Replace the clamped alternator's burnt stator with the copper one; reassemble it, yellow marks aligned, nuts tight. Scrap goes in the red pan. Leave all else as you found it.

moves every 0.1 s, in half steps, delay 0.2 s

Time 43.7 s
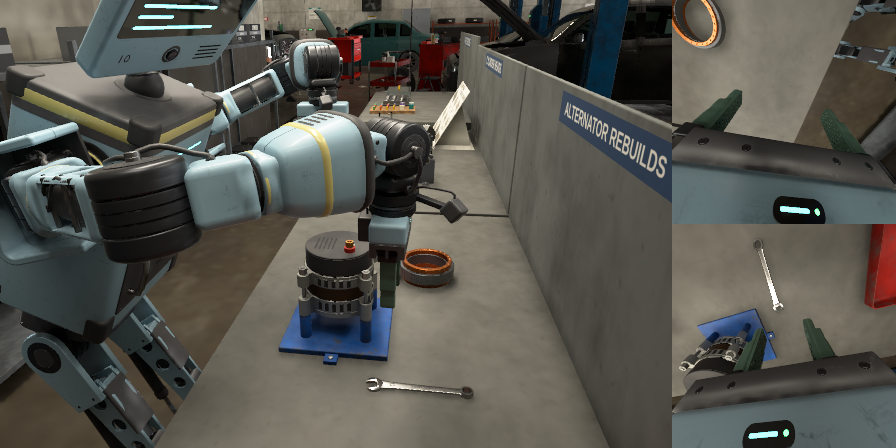C523 R518602406499600500477500403048e452548369 L491577529500600500401500513110e467536602

R530582512
R521554507
R511526504
hold
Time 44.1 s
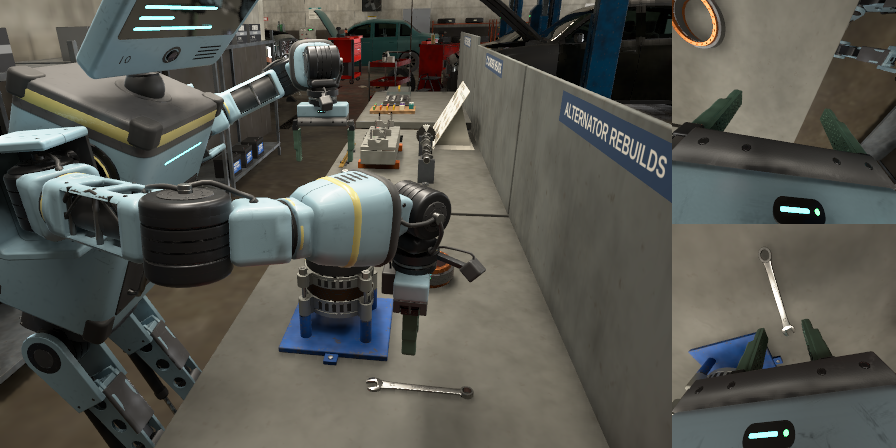C523 R526622409499600500477500403048e458557375 L491577529500600500401500514110e467536602

hold
hold
hold
R504524500500498500484
R509550500500496500500e508518512
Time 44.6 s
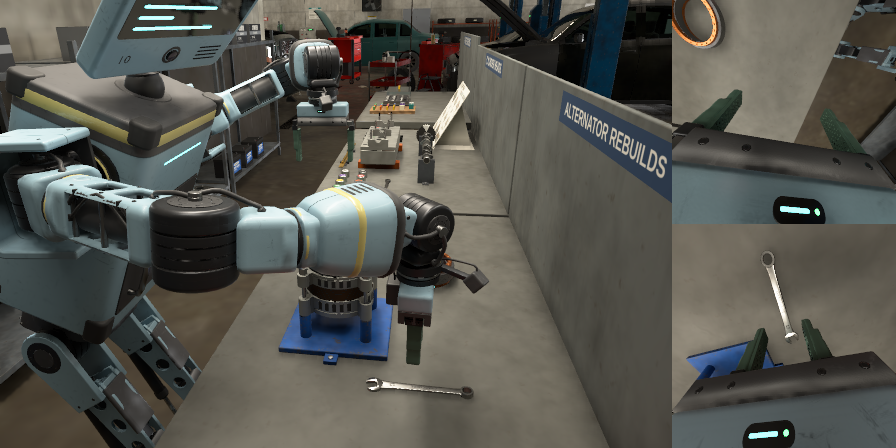C523 R527624409500600500477500403048e458558375 L491577529500600500401500514110e467536602

R509566500498496501500
R509564500499496498500
R505552502499496498500
R504534500
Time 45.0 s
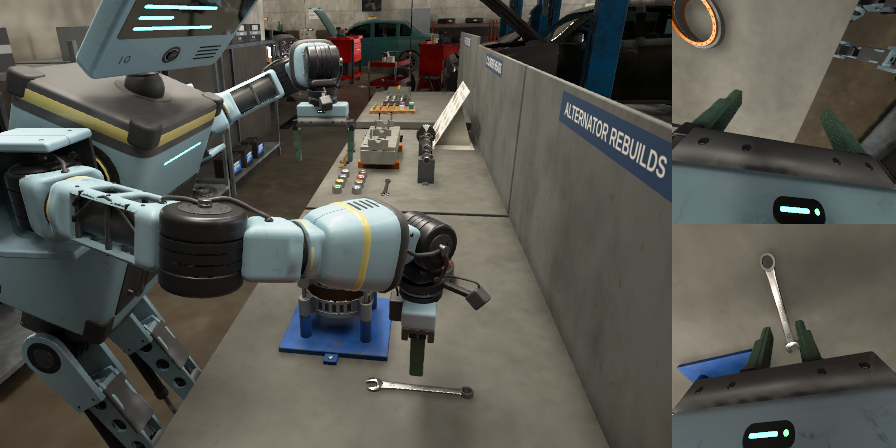C523 R528635409499600500480500402032e460564378 L491577529500600500401500513110e467536602

R503526501
R500524500
R500514500
hold
